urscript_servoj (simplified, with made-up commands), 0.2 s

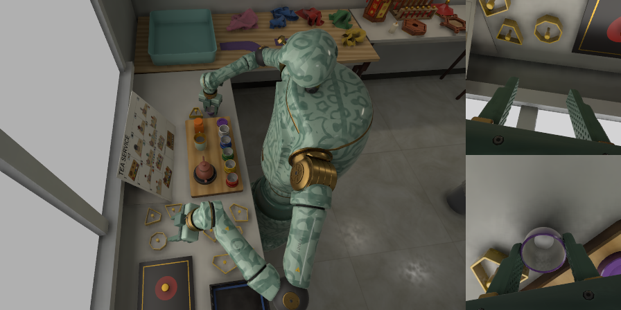R joints 27 56 -41 104 86 -101 -7, 398 -353 30, 1 0 -100, -95 32 -1, 48. L joints 26 70 -29 131 64 -83 76, 468 334 213, 64 0 -77, 0 100 -1, 60. Torso joints 356. Base. Camera 298 578 1095, -2 -53 -85, -100 -3 4
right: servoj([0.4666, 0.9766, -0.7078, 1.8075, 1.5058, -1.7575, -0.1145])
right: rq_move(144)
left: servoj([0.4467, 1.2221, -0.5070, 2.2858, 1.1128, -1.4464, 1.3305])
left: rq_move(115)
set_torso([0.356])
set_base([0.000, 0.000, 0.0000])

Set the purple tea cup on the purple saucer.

right: servoj([0.4892, 1.0149, -0.7119, 1.8863, 1.5650, -1.8104, -0.0399])
right: rq_move(167)
left: servoj([0.4457, 1.2233, -0.5065, 2.2864, 1.1124, -1.4451, 1.3307])
set_base([0.000, 0.000, -0.0005])
